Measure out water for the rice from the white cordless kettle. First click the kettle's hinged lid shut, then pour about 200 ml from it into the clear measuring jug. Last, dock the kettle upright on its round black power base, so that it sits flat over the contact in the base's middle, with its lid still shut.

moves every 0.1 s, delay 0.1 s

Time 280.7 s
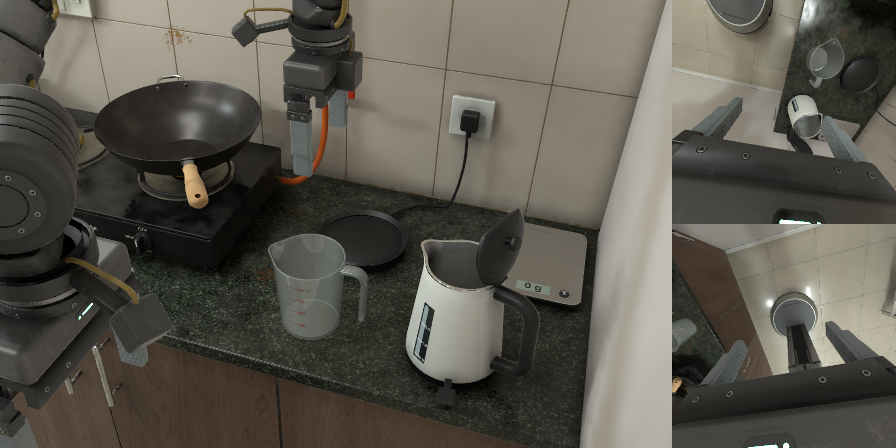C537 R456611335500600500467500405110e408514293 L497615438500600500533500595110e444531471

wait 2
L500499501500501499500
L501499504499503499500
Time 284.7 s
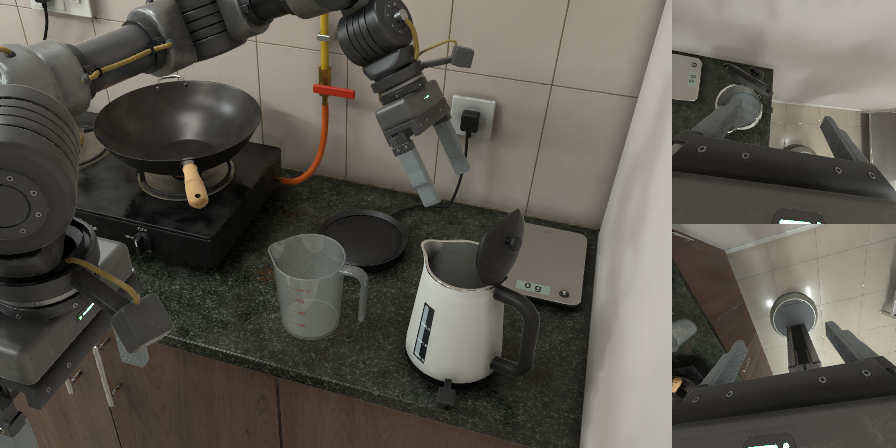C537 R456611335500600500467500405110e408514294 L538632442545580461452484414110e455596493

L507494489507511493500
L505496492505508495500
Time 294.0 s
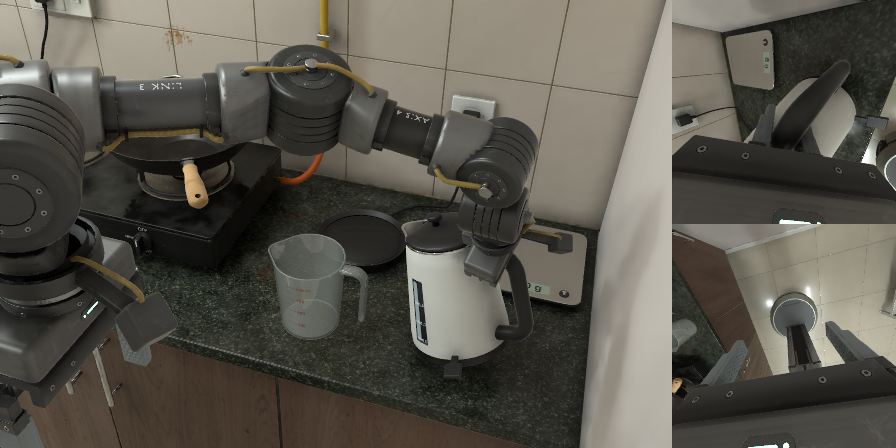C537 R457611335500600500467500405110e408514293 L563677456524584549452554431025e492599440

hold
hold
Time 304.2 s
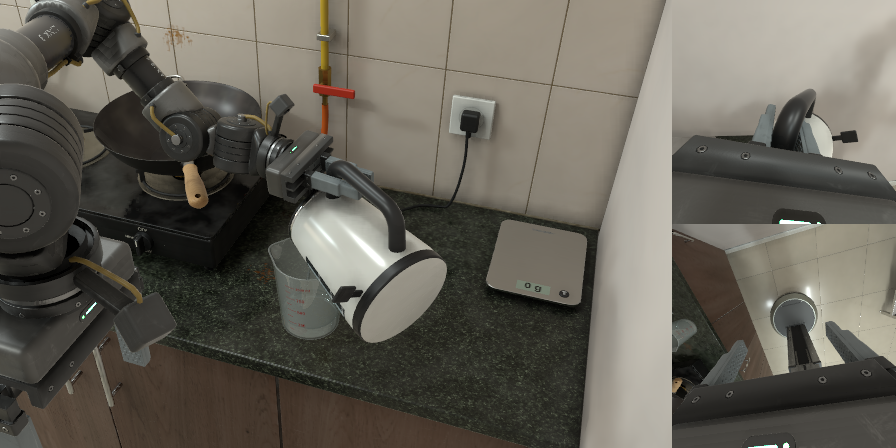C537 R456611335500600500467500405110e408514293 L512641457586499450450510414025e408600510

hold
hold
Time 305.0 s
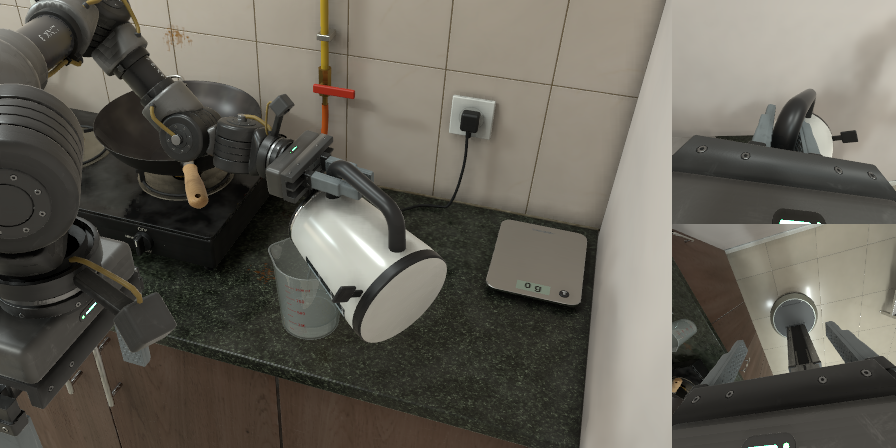C537 R456611335500600500467500405110e408514293 L512641457586499450450510414025e408600510

hold
hold
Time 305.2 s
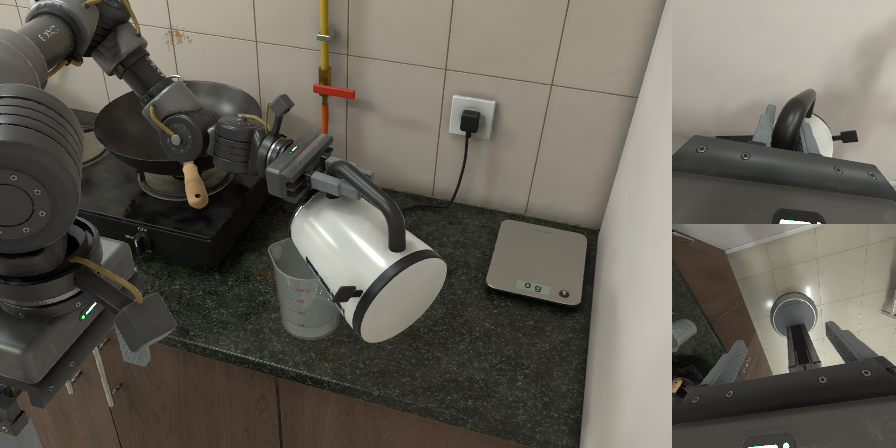C537 R456611335500600500467500405110e408514293 L512641457586499450450510414025e408600510

hold
hold
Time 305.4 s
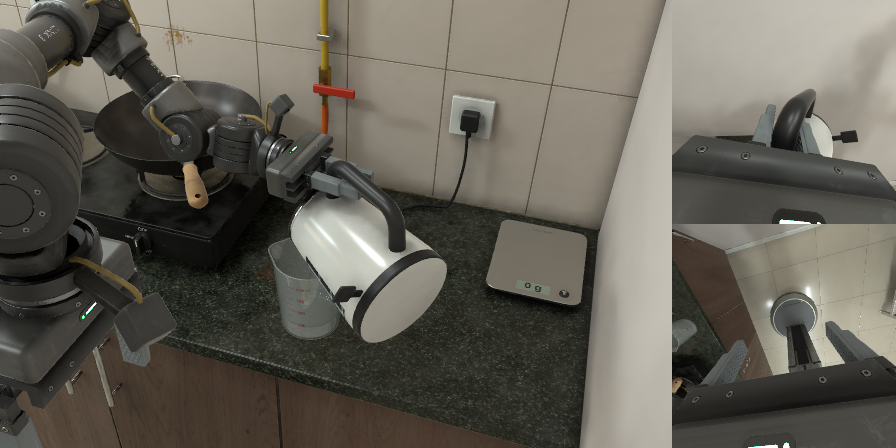C537 R456611335500600500467500405110e408514293 L512641457586499450450510414025e408600510

hold
hold
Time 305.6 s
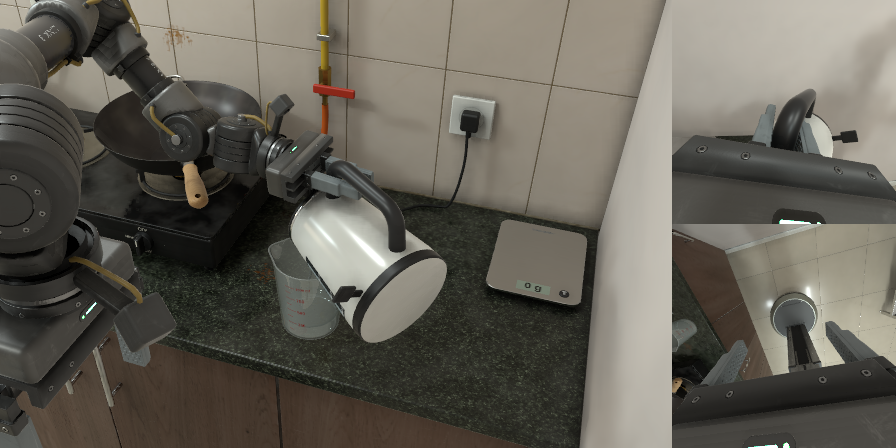C537 R456611335500600500467500405110e408514293 L512641457586499450450510414025e408600510

hold
hold
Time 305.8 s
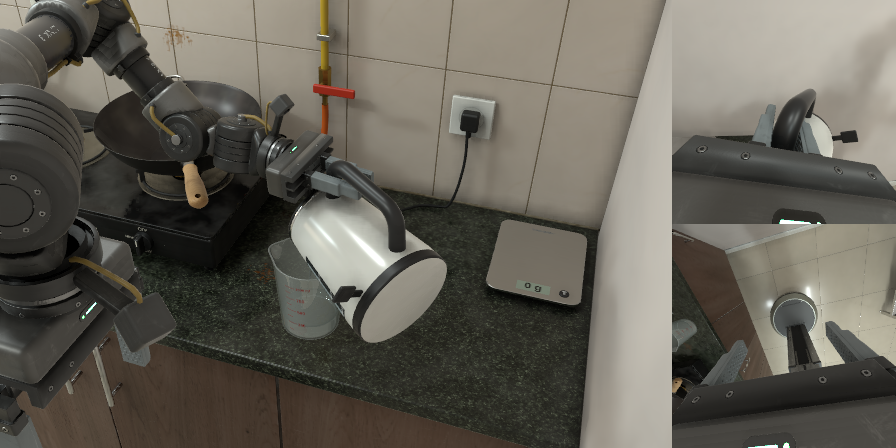C537 R456611335500600500467500405110e408514293 L512641457586499450450510414025e408600510

hold
hold
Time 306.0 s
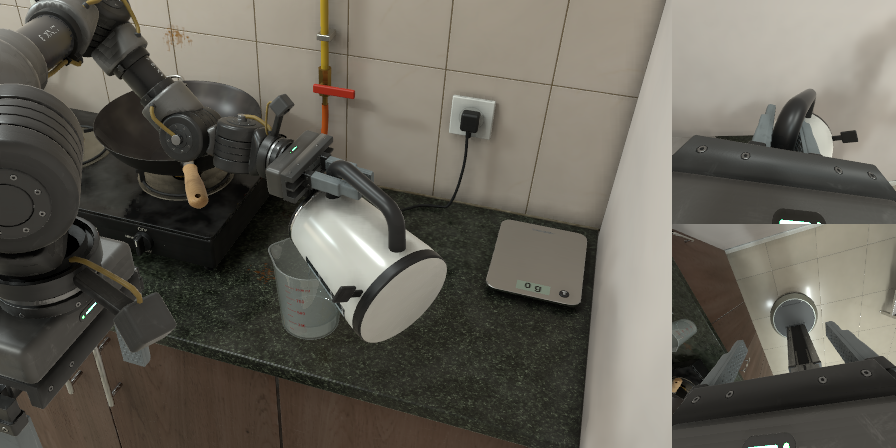C537 R456611335500600500467500405110e408514293 L512641457586499450450510414025e408600510

hold
hold
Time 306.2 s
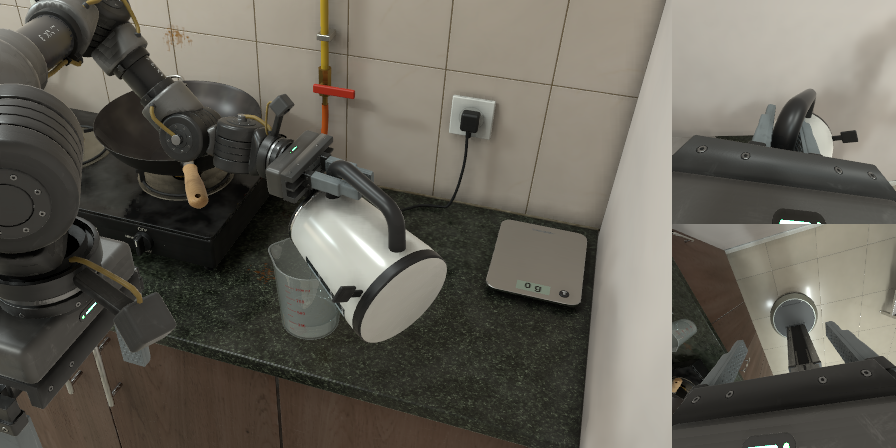C537 R456611335500600500467500405110e408514293 L512641457586499450450510414025e408600510

hold
hold
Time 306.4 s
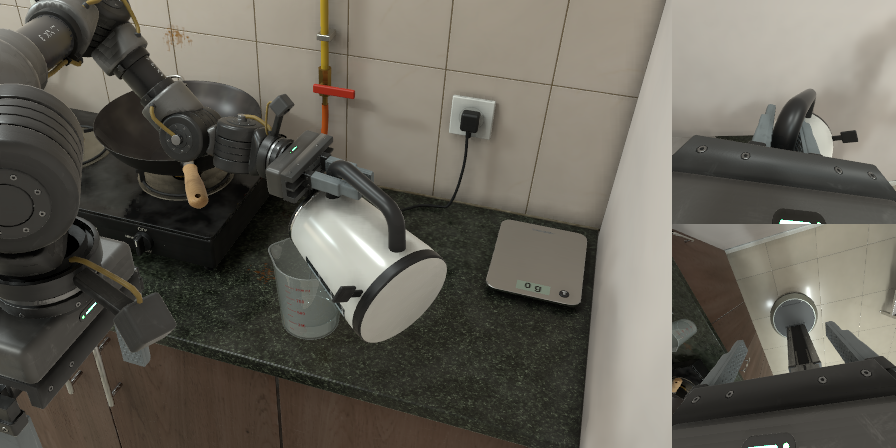C537 R456611335500600500467500405110e408514293 L512641457586499450450510414025e408600510

hold
hold
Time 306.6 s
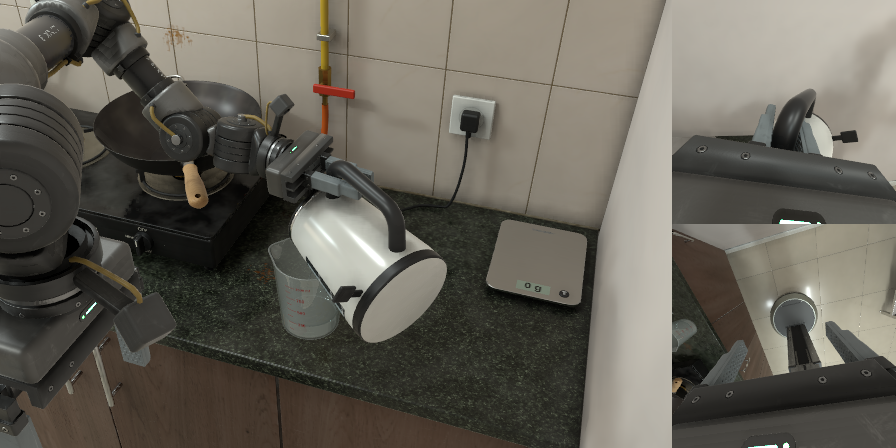C537 R456611335500600500467500405110e408514293 L512641457586499450450510414025e408600510

hold
hold
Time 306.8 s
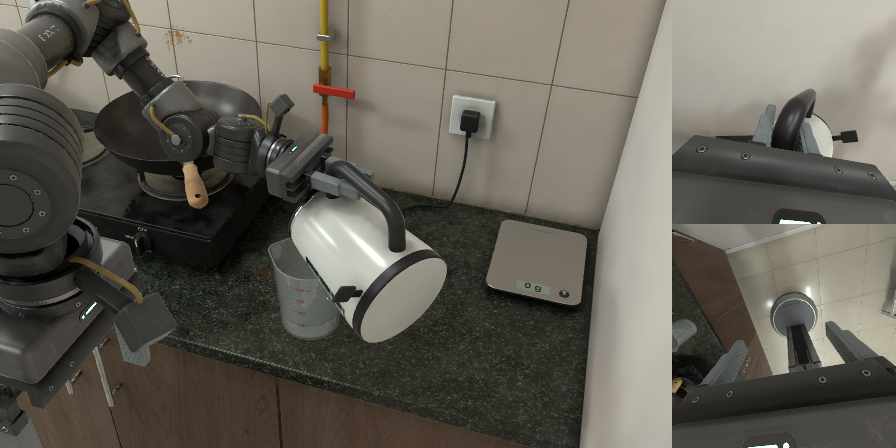C537 R456611335500600500467500405110e408514293 L512641457586499450450510414025e408600510

hold
hold
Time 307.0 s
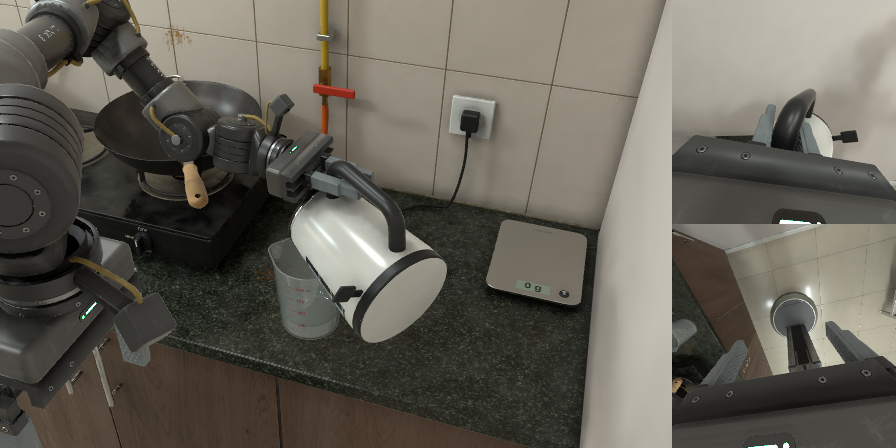C537 R456611335500600500467500405110e408514293 L512641457586499450450510414025e408600510

hold
hold
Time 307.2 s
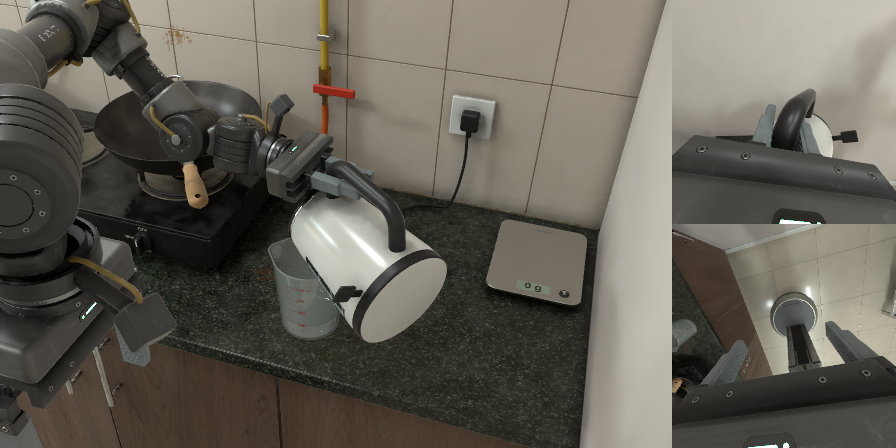C537 R456611335500600500467500405110e408514293 L512641457586499450450510414025e408600510

hold
hold
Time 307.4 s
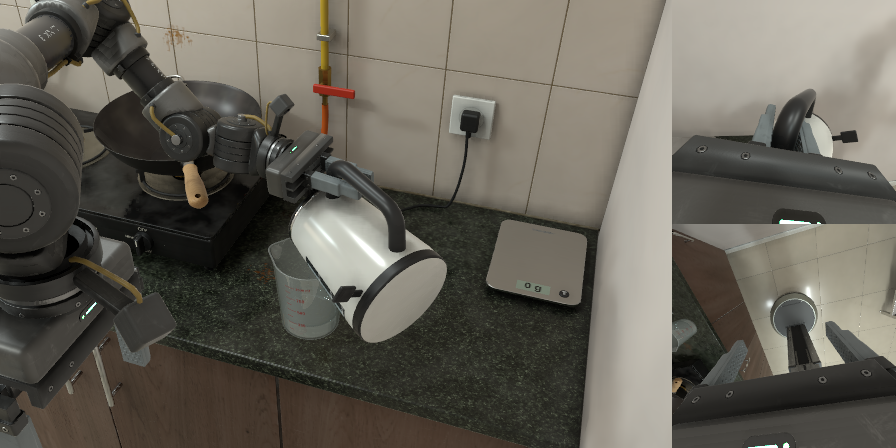C537 R456611335500600500467500405110e408514293 L512641457586499450450510414025e408600510

hold
hold
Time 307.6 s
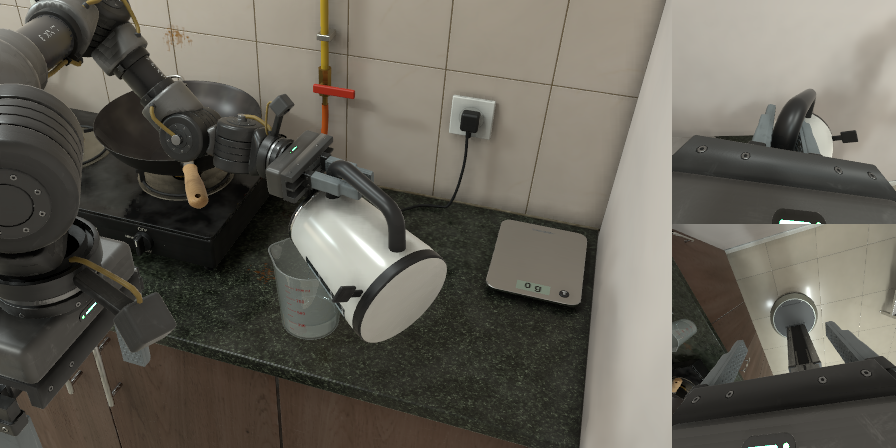C537 R456611335500600500467500405110e408514293 L512641457586499450450510414025e408600510

hold
hold
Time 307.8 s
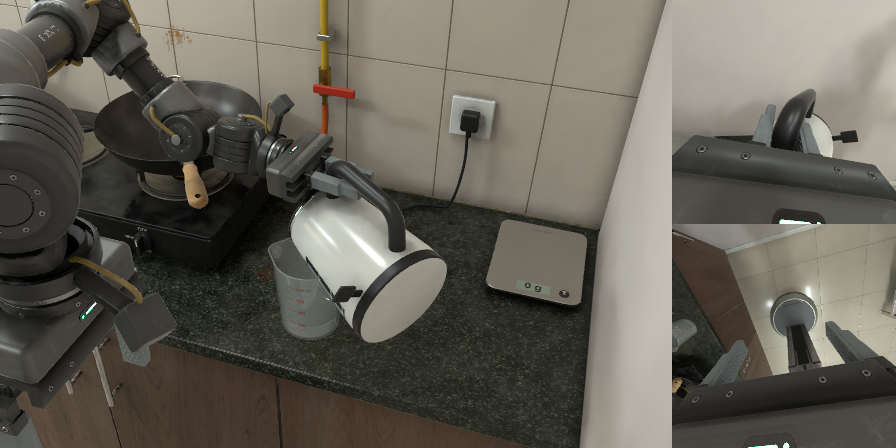C537 R456611335500600500467500405110e408514293 L512641457586499450450510414025e408600510

L499496498498500499500
L501497495500500501500
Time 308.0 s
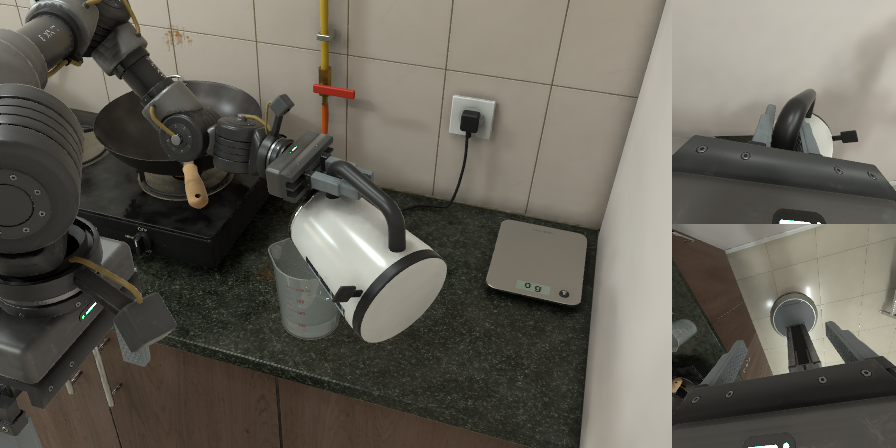C537 R456611335500600500467500405110e408514293 L512641457586499450450510414025e408600510

L504499491503500503500
L509501485507500505500
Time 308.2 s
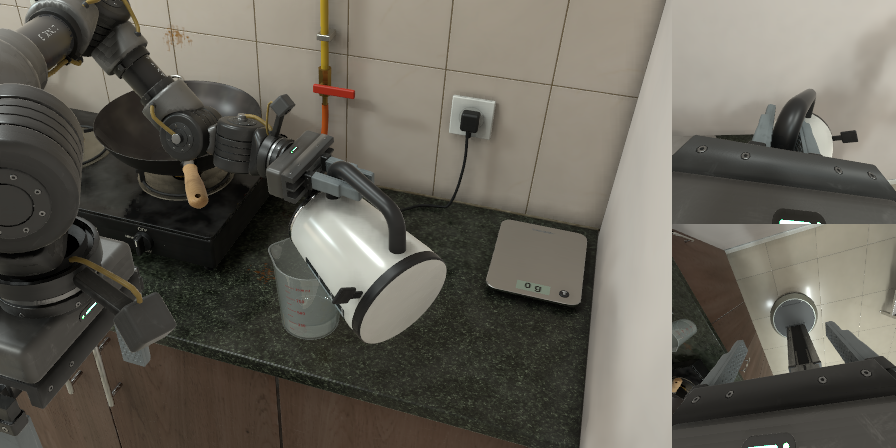C537 R456611335500600500467500405110e408514293 L512642456586502450450510414025e408599510

L511504481510500507500
L510504478511501509500
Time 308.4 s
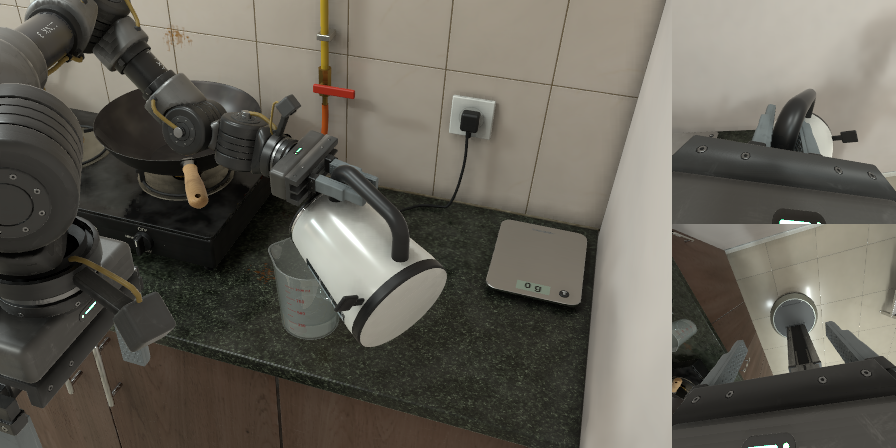C537 R456611335500600500467500405110e408514293 L515643453586512450449515415025e410597510

L509503481511501509500
L518499491510500507500
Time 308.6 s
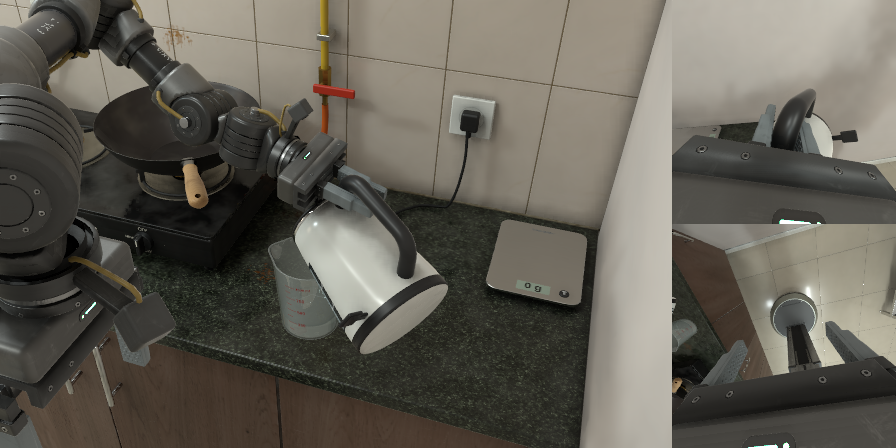C537 R456611335500600500467500405110e408514293 L517645448584524452447519417025e412596509

L530497503508500504500
L542497515506500503500
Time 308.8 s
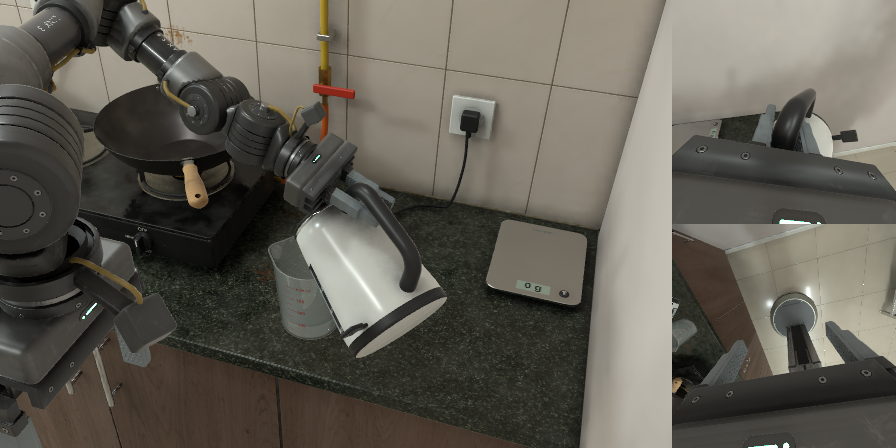C537 R456611335500600500467500405110e408514293 L519646447583532454446522419025e414595509

L547499522506500503500
L548502528508499505500
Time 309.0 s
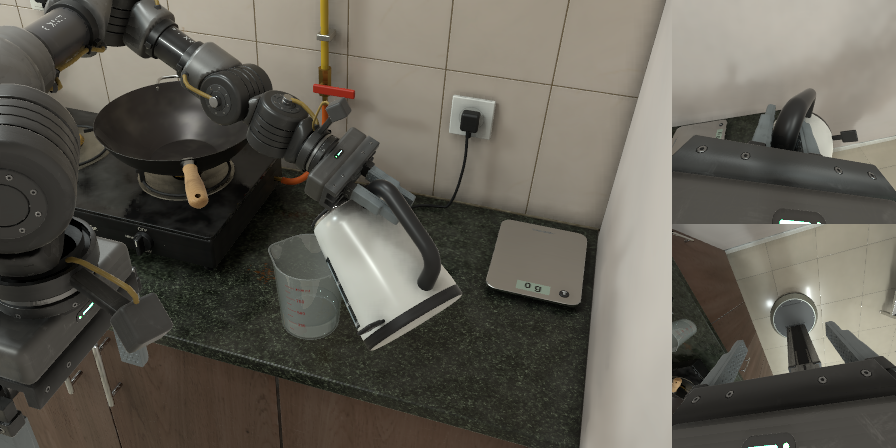C537 R456611335500600500467500405110e408514293 L530646451581538455444525421025e423595507

L544505530511499507500
L536507530513499510500
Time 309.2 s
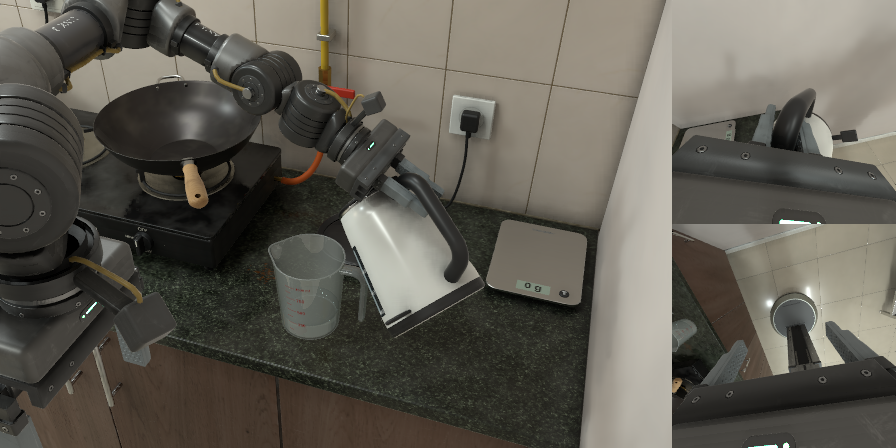C537 R457611335500600500467500405110e408514293 L538647455580542457443527422025e427596506

L528506528514498511500
L519506526514497512500
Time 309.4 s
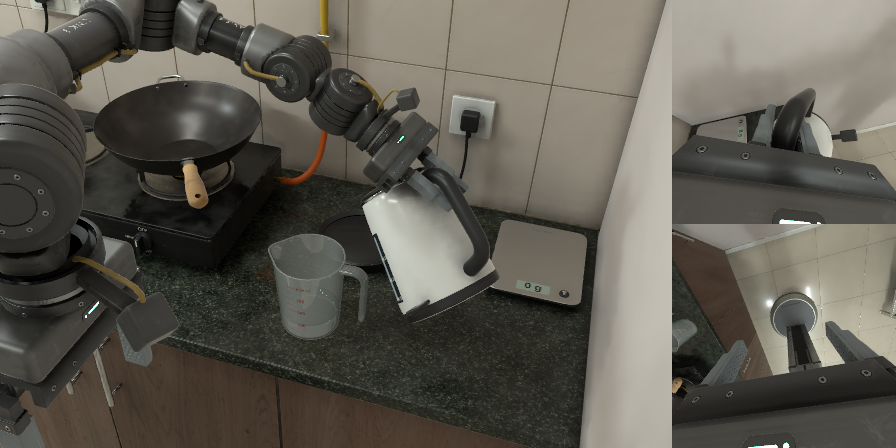C537 R457611335500600500467500405110e408514293 L547650462576552461441530425025e434596504

L513505524514497512500
L507506522514497513500
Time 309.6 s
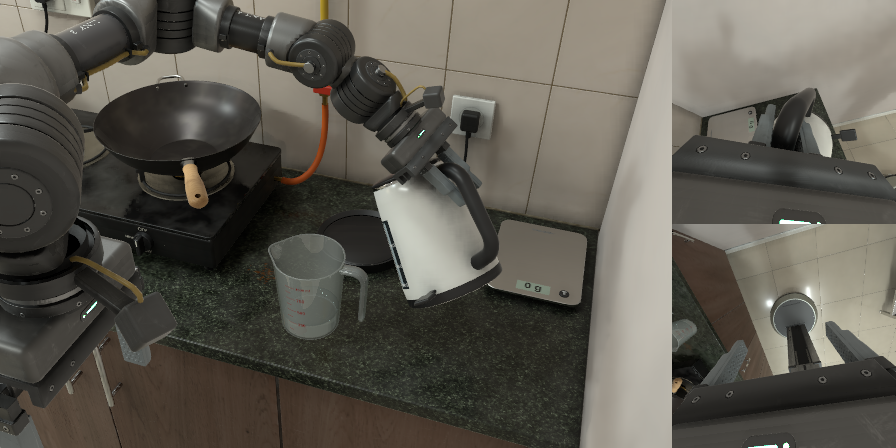C537 R456611335500600500467500405110e408514293 L552652468571564470440533427025e443595500

L503505521515497513500
L500505520515497513500
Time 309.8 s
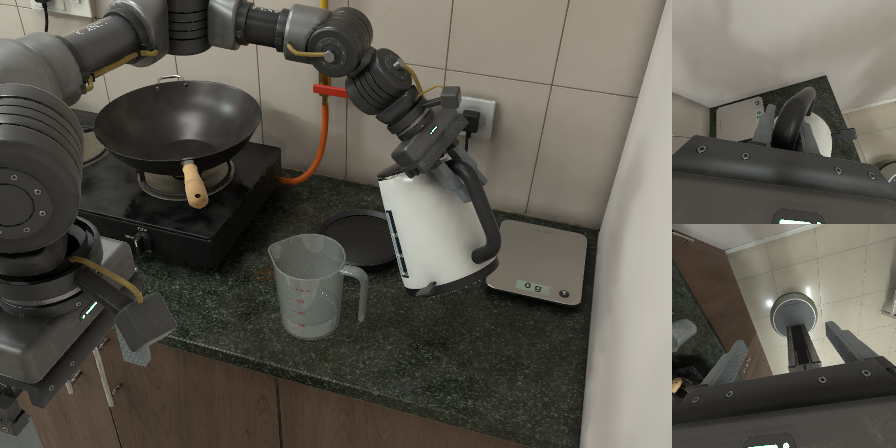C537 R456611335500600500467500405110e408514293 L554654473565573478438535430025e449595497

Re500500499 L498504519515497514500e532489478
L496504519515497514500
